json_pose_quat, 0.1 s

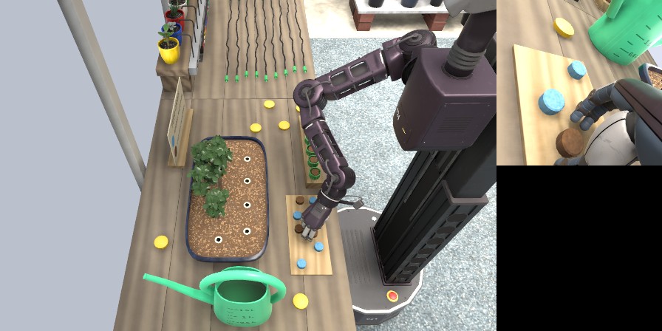R 333 169 26, 0 0 -100, 71 71 0, 39, tips 13 13 105, 20 65 105, 5 65 106, -8 34 55, -18 33 50. Base. Camera 533 683 1060, 0 -60 -80, -100 1 -1
{"arm": {"position": [0.333, 0.169, 0.026], "rotation": [0.001, 0.382, 0.924, -0.002], "gripper": 0.039, "thumb": [0.013, 0.013, 0.105], "index": [0.020, 0.065, 0.105], "middle": [0.005, 0.065, 0.106], "ring": [-0.008, 0.034, 0.055], "little": [-0.018, 0.033, 0.050]}, "base": [0.000, 0.000, 0.000]}

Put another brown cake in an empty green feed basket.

{"arm": {"position": [0.334, 0.170, 0.026], "little": [-0.017, 0.033, 0.050]}}
